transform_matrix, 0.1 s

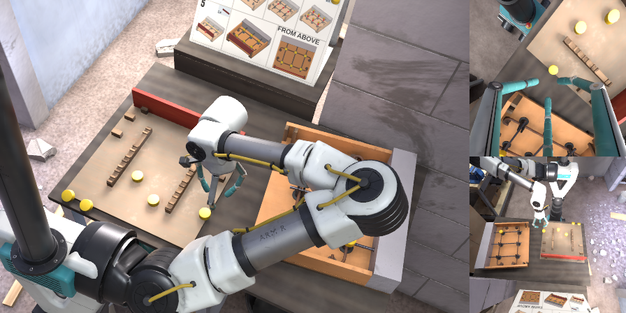R 390 -178 125, -4 1 -100, 99 15 -4, 45, tips 0 -29 199, 25 14 199, -25 15 199. Base. Camera -237 -400 1243, 55 16 -82, 37 -93 6
matrix: -0.149 0.988 -0.037 0.390 0.989 0.150 0.010 -0.178 0.016 -0.035 -0.999 0.125; gripper: 0.045; thumb: 0.000 -0.029 0.199; index: 0.025 0.014 0.199; middle: -0.025 0.015 0.199
base: 0.000 0.000 0.000

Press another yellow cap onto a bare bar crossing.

matrix: -0.073 0.997 0.003 0.385 0.997 0.073 -0.002 -0.118 -0.002 0.003 -1.000 0.134; index: 0.025 0.015 0.199
